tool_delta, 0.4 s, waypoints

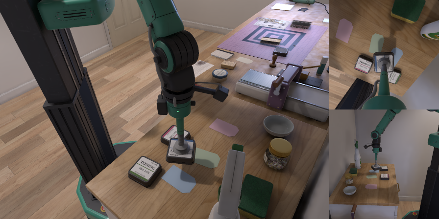R 6 461 390, 0 100 1, -13 1 -99, 0. Camera 532, -5 64 77, 100 8 0

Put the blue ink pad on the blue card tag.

R494547502499500506500
